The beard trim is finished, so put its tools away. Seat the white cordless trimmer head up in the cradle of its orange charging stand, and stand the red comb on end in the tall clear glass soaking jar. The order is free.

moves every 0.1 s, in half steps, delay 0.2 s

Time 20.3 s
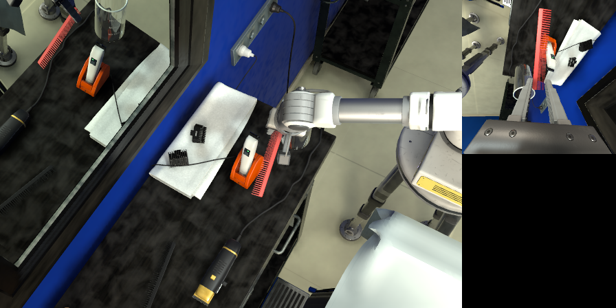C562 R524763411489591540404479520026e614690373

R555422584541492486500
R548430583542492484500
R540440580540492483500
R528456576540494483500
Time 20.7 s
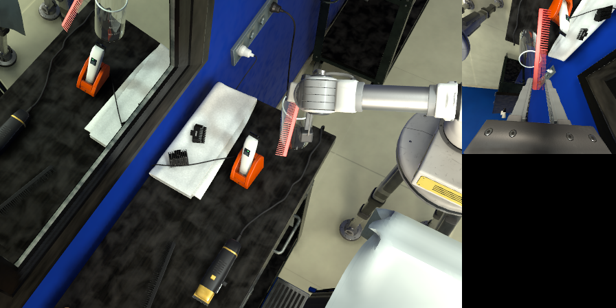C562 R534749425493580559402483511026e621688373

R517472570539496482500
R504490561540496480500
R496504549536496482500
R494508528523496490500
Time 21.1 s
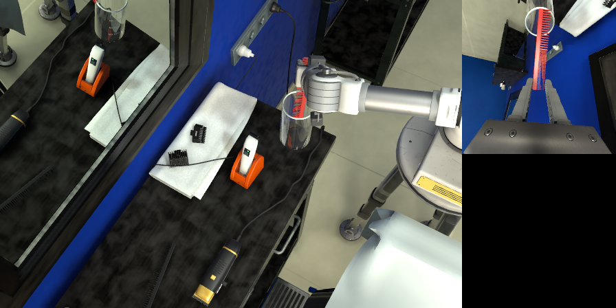C562 R539741441500560580400495503026e620692367

R499504512509498494500
hold
R498500499500500500500
hold
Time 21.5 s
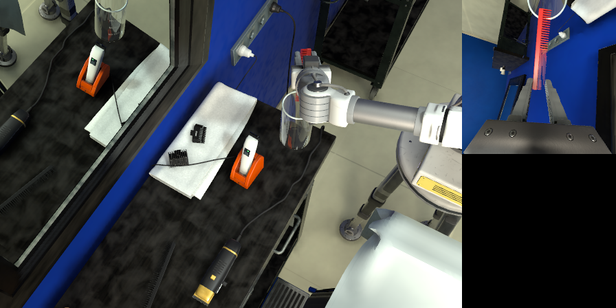C562 R538742445501551586400500501026e617696364

R498522499
R500560497
R501594496
R501610496
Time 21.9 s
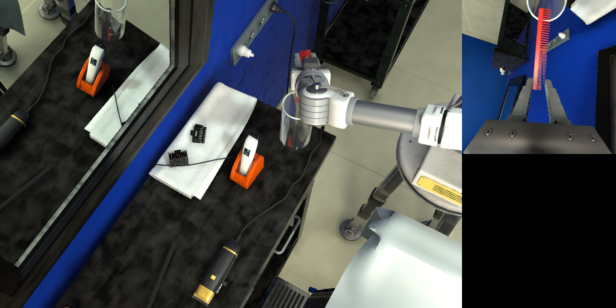C562 R538745445501551586400500501026e617697364

R501614496
R499614494
R499606494
R501590496
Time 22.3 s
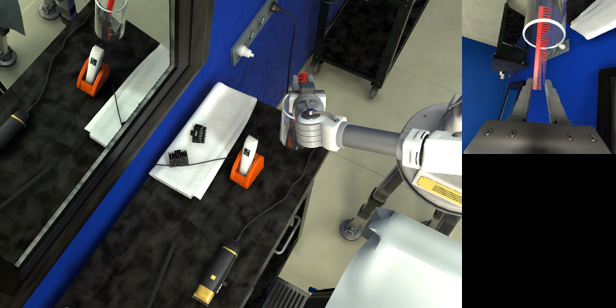C562 R538766444501550586400500502026e612706358

R501568496
R501550498
R500532500
R500516500
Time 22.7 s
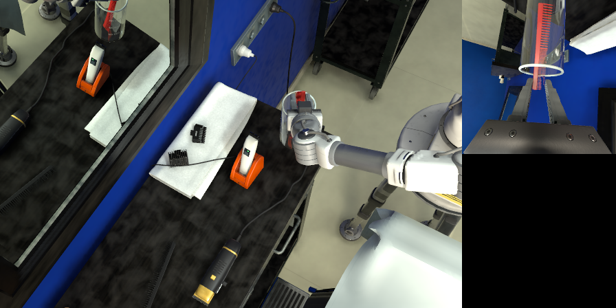C562 R538783443501551586400500501026e607715354

R500504500
hold
hold
R500500500500500500518
hold
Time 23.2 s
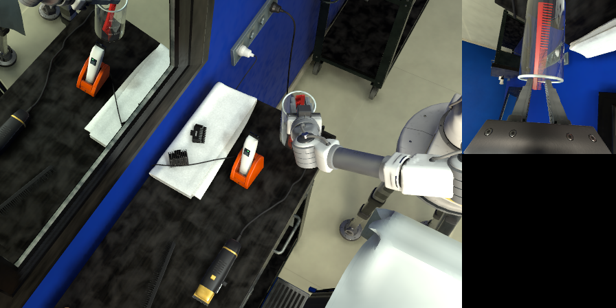C562 R538786443501551586400500501026e605717353

R500500500
hold
hold
hold
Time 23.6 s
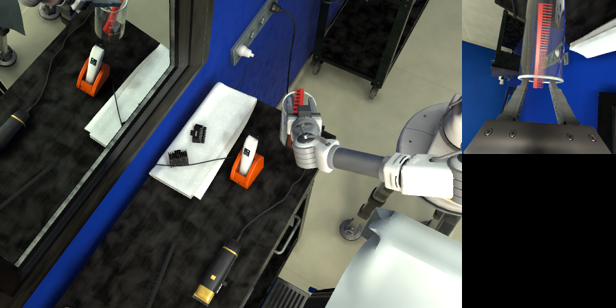C562 R538787443501551586400500501044e605717353

R499482484
R500462470
R498440459
R498426459
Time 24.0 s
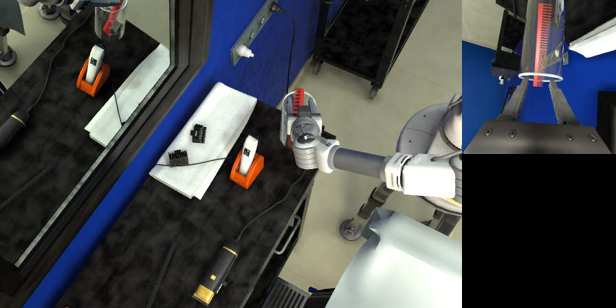C562 R538784441501551586400500501044e606717353

R497412460
R501410466
R500412470
R499426474
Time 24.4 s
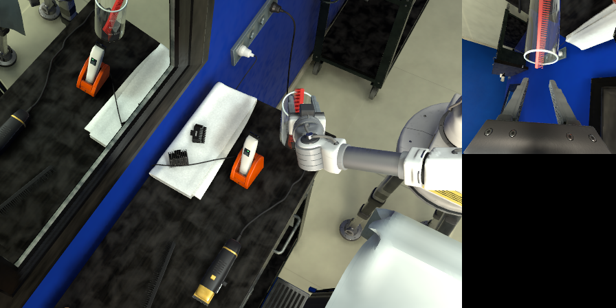C562 R537767433501551586400500501044e615708355

R499456484e512478514
hold
R500498500
hold
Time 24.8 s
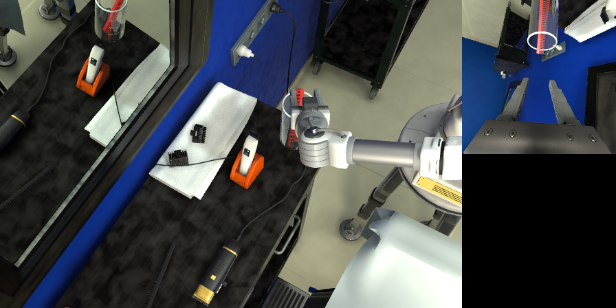C562 R537757429501551586400500501044e618704357

hold
hold
hold
hold
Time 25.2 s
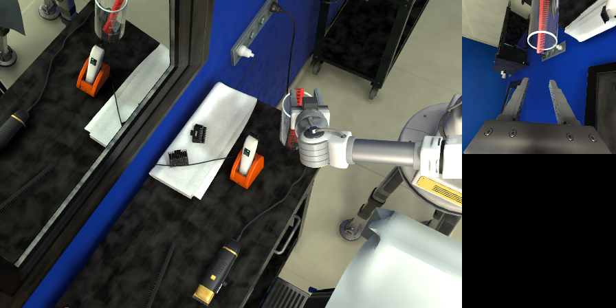C562 R537756429501551586400500501044e618703357

hold
hold
hold
hold
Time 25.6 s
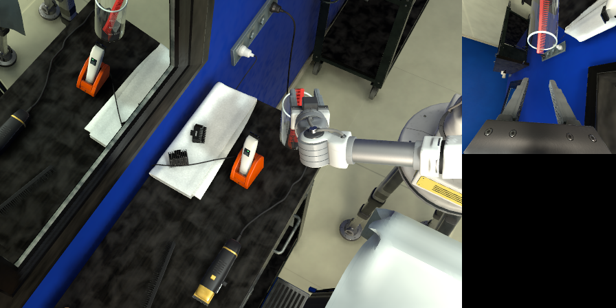C562 R537756429501551586400500501044e618703357

done
